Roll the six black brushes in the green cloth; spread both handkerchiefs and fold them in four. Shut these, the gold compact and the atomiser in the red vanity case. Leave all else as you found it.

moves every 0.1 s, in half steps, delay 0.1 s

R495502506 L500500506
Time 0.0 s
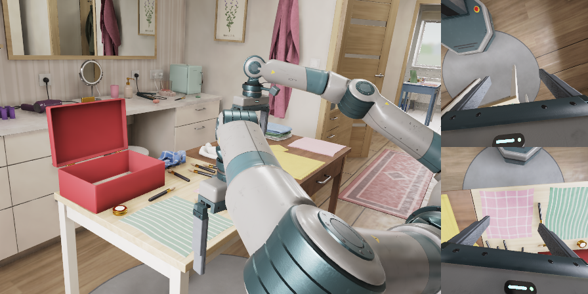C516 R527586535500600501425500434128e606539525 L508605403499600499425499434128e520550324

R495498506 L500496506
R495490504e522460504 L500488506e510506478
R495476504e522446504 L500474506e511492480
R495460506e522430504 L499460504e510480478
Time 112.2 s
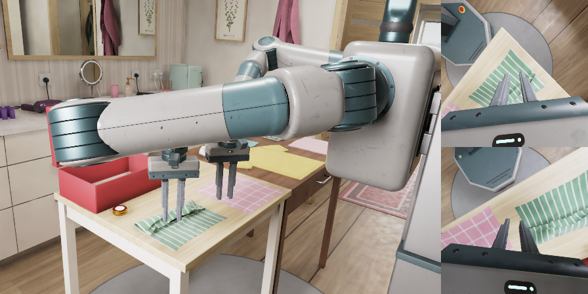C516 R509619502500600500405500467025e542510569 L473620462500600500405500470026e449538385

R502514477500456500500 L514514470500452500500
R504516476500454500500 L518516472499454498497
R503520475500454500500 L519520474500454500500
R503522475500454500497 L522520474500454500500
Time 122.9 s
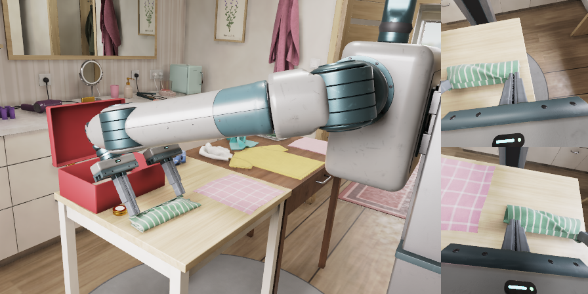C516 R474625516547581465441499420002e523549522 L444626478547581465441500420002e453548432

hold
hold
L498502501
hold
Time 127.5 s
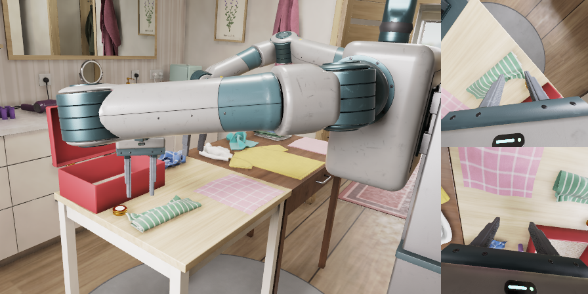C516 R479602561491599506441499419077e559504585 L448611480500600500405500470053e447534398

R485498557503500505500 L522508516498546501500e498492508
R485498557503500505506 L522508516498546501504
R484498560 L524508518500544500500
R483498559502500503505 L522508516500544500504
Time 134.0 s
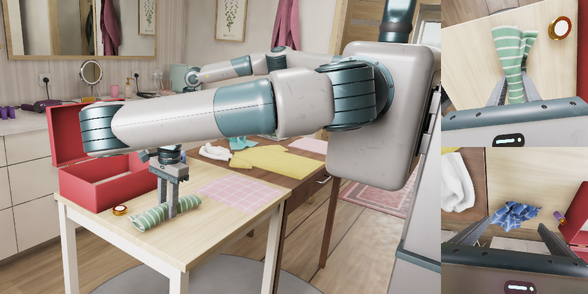C516 R462602609480597514440500420128e556517584 L465632493500600500424500565036e449545414

L501502502500500500497
hold
hold
L501504502500500500497
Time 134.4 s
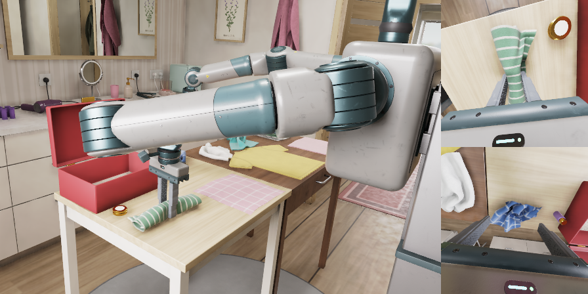C516 R462602609480597514440500420128e556517584 L465632493500600500424500565034e449544414

hold
L501502502500500500497
hold
L501502502500500500497
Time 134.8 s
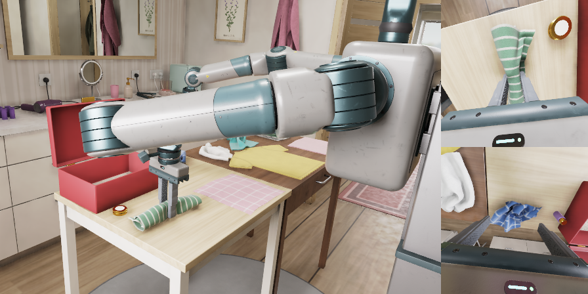C516 R462602609480597514440500420128e556517584 L465632493500600500424500565029e449545414

hold
hold
hold
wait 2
L500500500
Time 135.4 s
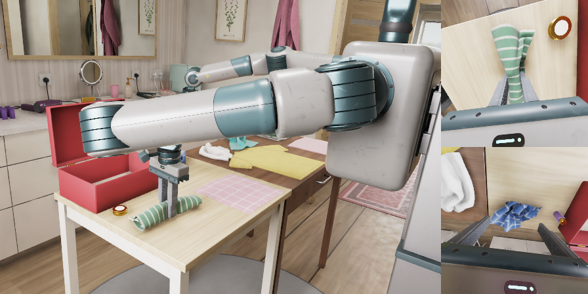C516 R462602609480597514440500420128e556517584 L465632493500600501424499565029e449545414

L500498500
L500492500
L501488502
L499482503
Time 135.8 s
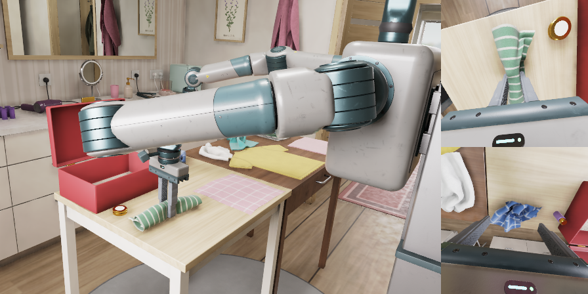C516 R462602609480597514440500420128e556517584 L465632493500600500424500565028e449544414

L499478503
L499472503
L501468502
L501464502e494470490
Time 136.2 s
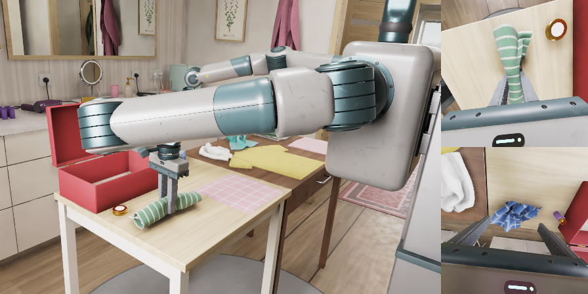C516 R462602609480597514440500420128e556517584 L465628493500600501424499565028e448542413

L499464503e494470494
L499470503
L499478503
hold
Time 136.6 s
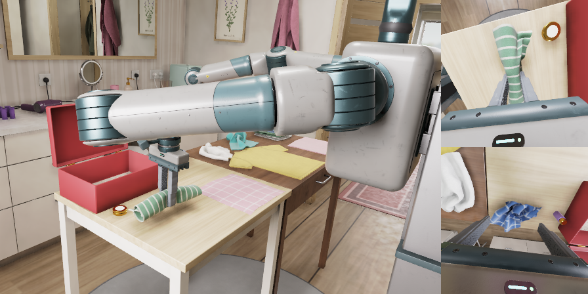C516 R462602609480597514440500420128e556517584 L465622493500600501424499565028e448539413

L501494502
hold
hold
hold
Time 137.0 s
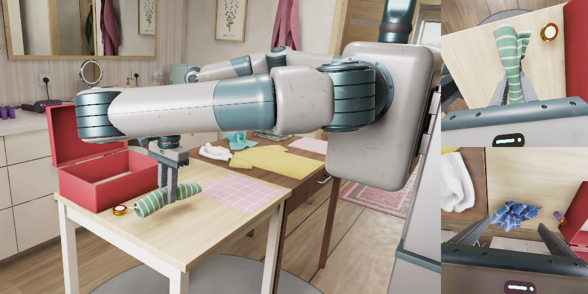C516 R462602609480597514440500420128e556517584 L465621493500600501424499565028e448538413

hold
L493502507
L481502512500498500500
L468500521500496500500
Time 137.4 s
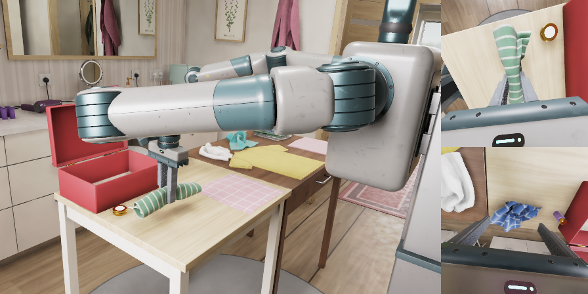C516 R462602609480597514440500420128e556517584 L464620493500600501424500565028e448538413

L455500526
L447500529498496501500
L446500530498496501500
L446498530500494500500
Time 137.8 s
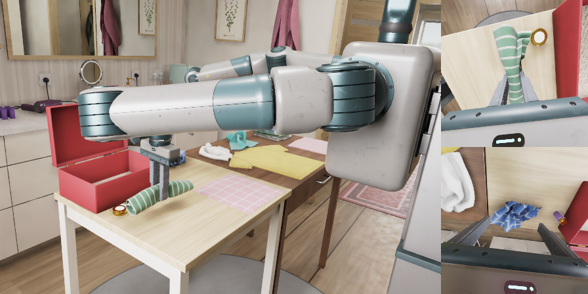C516 R462602609480597514440500420128e556517584 L457620497500600500422500563028e448538416

L446498530
L446496530500496500500
L452492529e501486523
L460486526
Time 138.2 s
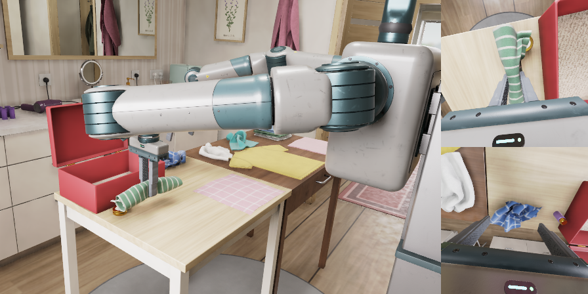C516 R462602609480597514440500420128e556517584 L448620502501600500421501561028e448537420

L469482522499498503500
L476480518
L479480516
L479478516
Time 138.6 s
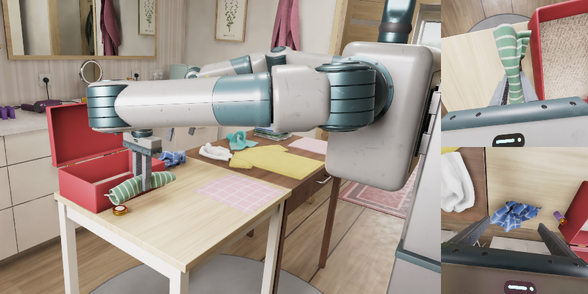C516 R462602609480597514440500420128e556517584 L442617506500600499420501560028e449535424

L480476517
L482474516
L485472514
L489470509
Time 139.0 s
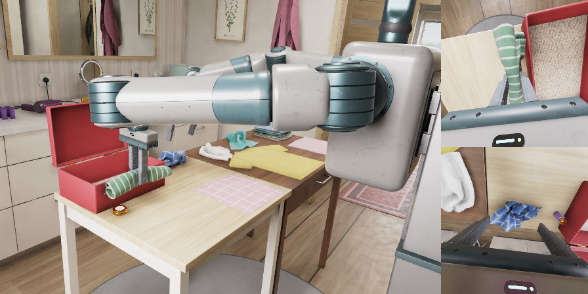C516 R462602609480597514440500420128e556517584 L439613508500600500420500560028e449533427

L493466507
L494464506
L493462507
L484466512501500502500
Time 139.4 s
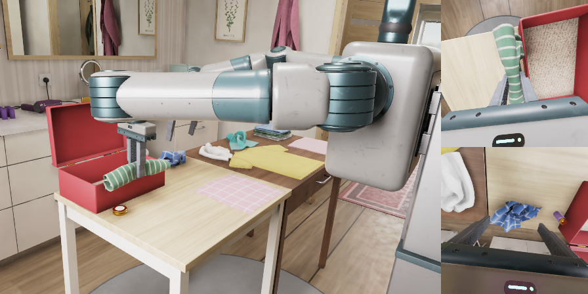C516 R462602609480597514440500420128e556517584 L438607509500600500420500560028e449531428

L472474523502500503500
L461484532503500505500e504482517
Re494488494 L453492537504500507500
L449498540505500508500
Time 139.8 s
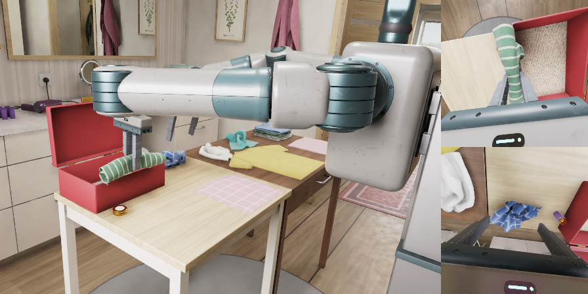C516 R462602609480597514440500420128e556517584 L433603513498600501420498560028e449528430

L449498540505500508500
L449502540505500508500
L448504538505500508500
L451514539506500510500
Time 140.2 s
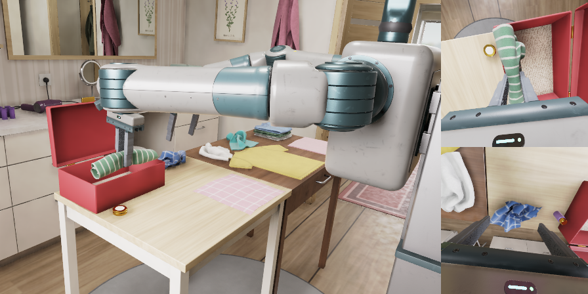C516 R462602609480597514440500420128e556516584 L424603519494600504420493560028e451528436

L453522535508500512500
L461534532510500512500
L465540527511500514500
L470544524510500515500
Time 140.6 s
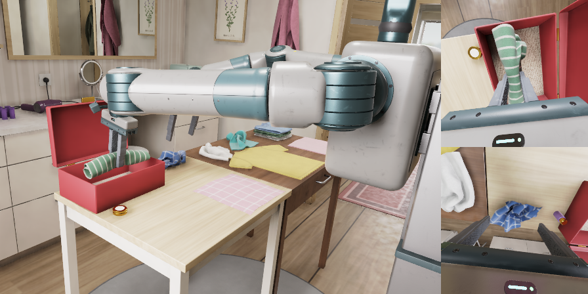C516 R462602609480597514440500420128e556516584 L416607525489599508421486560028e453530442

L472544523510500515500
L472546523509500513500
L472546523510500512500
L477538520509500511500
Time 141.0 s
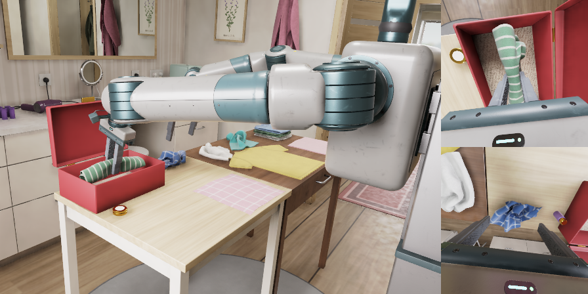C516 R462602609480597514440500420128e556516584 L411615529481597513422477559028e454535443

L484532515506500510500
L489518509
hold
hold
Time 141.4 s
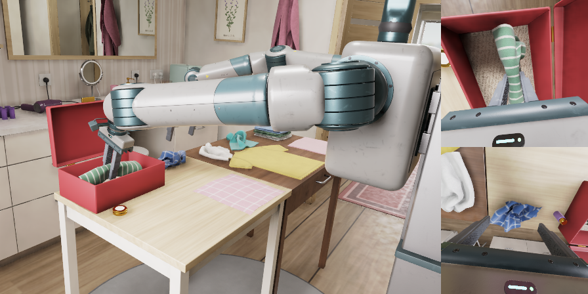C516 R462602609480597514440500420128e556516584 L408619531477596517424471558028e455539443

hold
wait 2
L501502502
L499506503
L499512506501500502500
